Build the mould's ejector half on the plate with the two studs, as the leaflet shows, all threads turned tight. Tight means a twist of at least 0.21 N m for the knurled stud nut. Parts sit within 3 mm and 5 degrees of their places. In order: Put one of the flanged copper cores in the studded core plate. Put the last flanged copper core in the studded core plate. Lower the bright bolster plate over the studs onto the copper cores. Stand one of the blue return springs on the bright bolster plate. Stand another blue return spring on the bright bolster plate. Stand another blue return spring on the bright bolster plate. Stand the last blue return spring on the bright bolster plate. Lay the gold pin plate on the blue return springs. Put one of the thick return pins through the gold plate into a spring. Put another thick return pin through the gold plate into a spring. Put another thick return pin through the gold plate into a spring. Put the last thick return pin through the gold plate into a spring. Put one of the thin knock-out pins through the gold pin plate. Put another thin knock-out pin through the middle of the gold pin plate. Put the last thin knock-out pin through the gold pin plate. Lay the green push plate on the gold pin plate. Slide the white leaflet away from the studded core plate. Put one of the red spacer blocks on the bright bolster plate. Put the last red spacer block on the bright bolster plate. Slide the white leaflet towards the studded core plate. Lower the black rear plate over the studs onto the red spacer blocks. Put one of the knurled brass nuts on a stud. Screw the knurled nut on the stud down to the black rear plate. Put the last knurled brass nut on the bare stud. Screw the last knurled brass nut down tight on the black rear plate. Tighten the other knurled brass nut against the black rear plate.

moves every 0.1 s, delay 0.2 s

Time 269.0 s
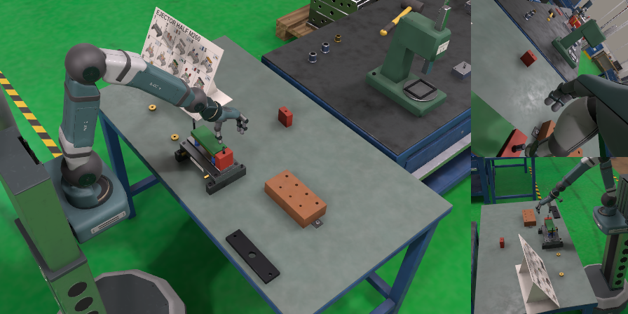C546 R493800564510599495582495557066t515506625i524587626m506587626e406693515

R536516538512506498500
R535517540512506498500
R534516540512506498500
R533515541513506498500
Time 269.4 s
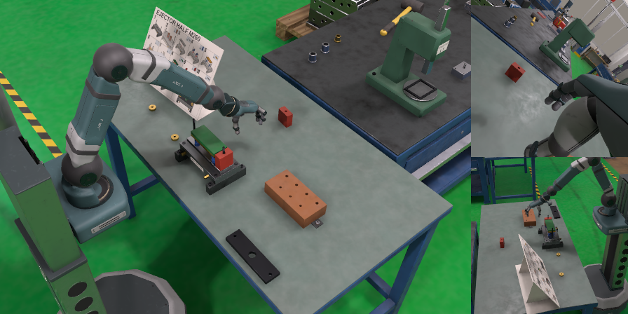C546 R508805580511599509587486548069t515505625i524589626m506589626e421700525

R532516541513506498500
R531516542513505499500
R529516542513505499500
R525516537511504499500
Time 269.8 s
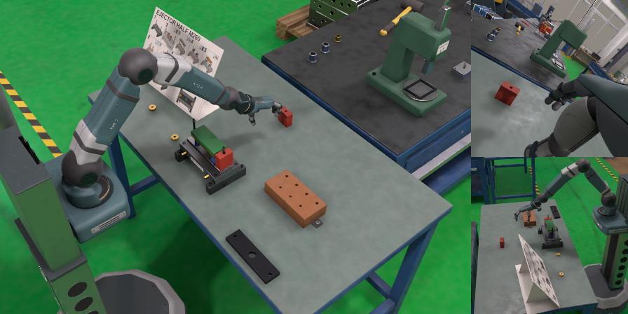C546 R522811597514596524590477537069t515505625i524589626m506589626e433711534

R520518529509503499500
R512520519506502500500
R506521510
R502514503
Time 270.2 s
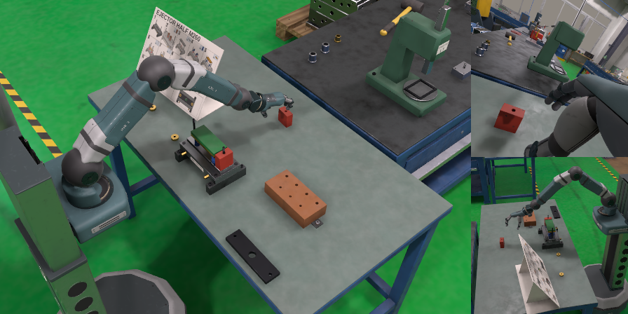C546 R533818613516591537592473528069t515505625i524589626m506589626e442723543

R500506500501500499500
hold
hold
B501500500
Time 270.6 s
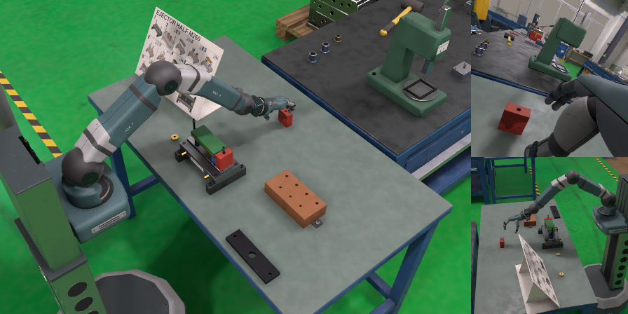C546 R534823616516590540592472526069t515505625i524589626m506589626e445728545

B510500500
B525500500
B539500500
B544500500
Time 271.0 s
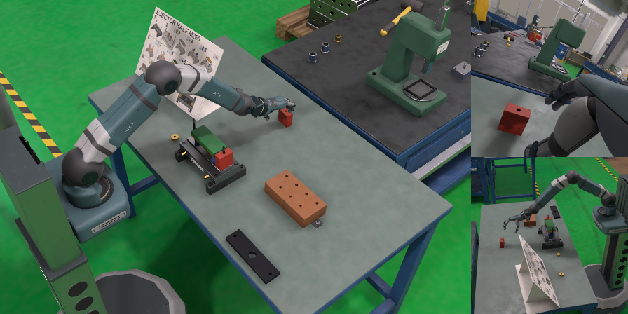C546 R535823616517590540592471526069t515505625i524589626m506589626e446728546

B539500500
B526500500
hold
hold
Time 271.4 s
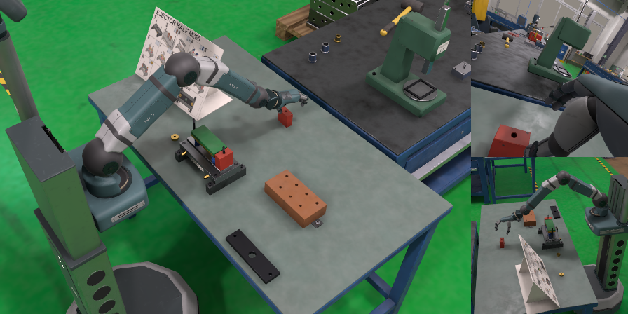C546 R548824626516590540592471526069t515505625i524589626m506589626e459728556

hold
hold
hold
hold
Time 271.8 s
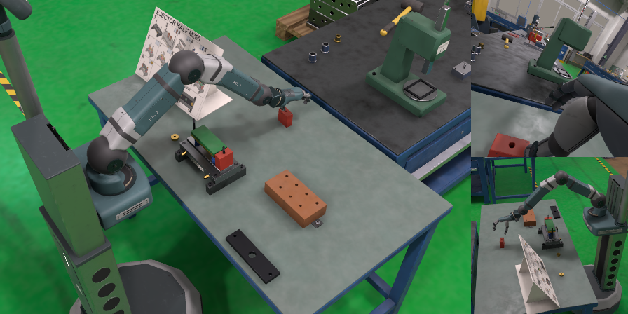C546 R550823628517590540592471526069t515505625i524589626m506589626e461728558

hold
R500511500
R500524500
R500533500
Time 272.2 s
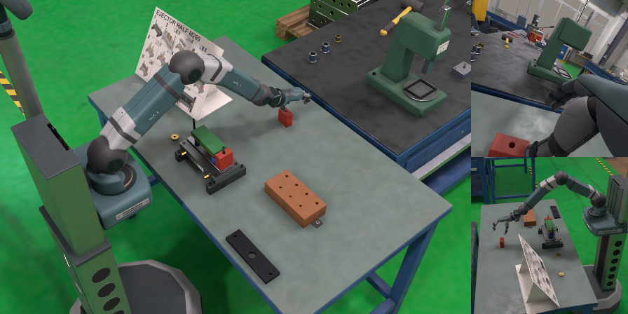C546 R550823628517590540592471526069t515505625i524589626m506589626e461728558

R500536501
R500536501
R500533500
R505521502
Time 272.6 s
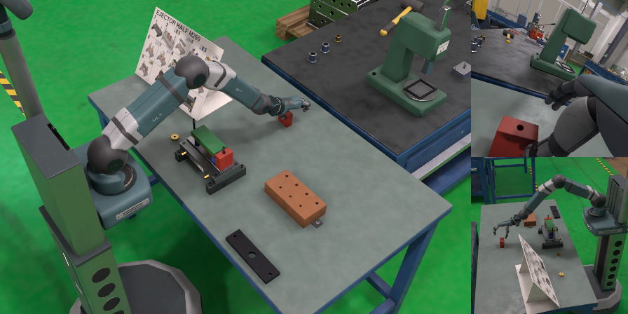C546 R550835628517590540592471526069t515505625i524589626m506589626e464736560

R510509504
R514502506
R516500507500501500500
R517500509t500502500
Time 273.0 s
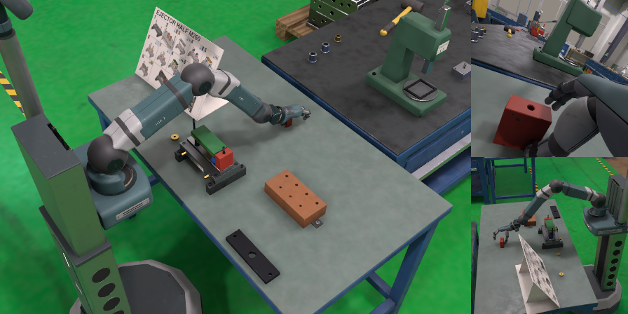C546 R552845629517590540592471526070t515504625i524589626m506589626e467743562

R517500511500500500500t500503500
R514500514t501504500
R512500516500499499500t501505500
R509500517
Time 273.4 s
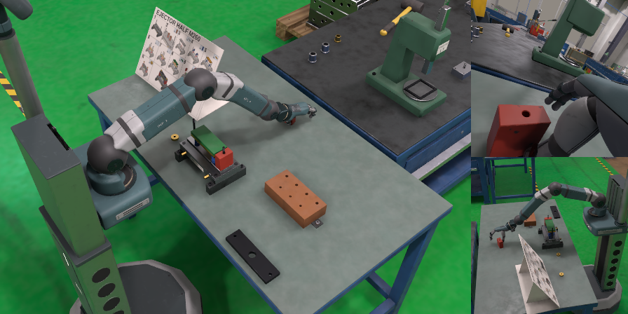C546 R558845633516590540592472526073t514501624i524589626m506589626e469749563

R507500517500499500500t502504500
R504499518501498500500t503503500
R502499518
R502497509
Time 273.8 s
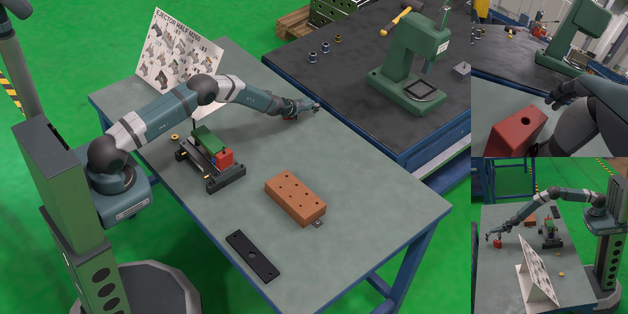C546 R562845640516590540592472528070t513504624i524589626m506589626e470756565

R503493499t504501500
R502486496t503500500
R501478498500500500500t500499500
R500470499t499498500
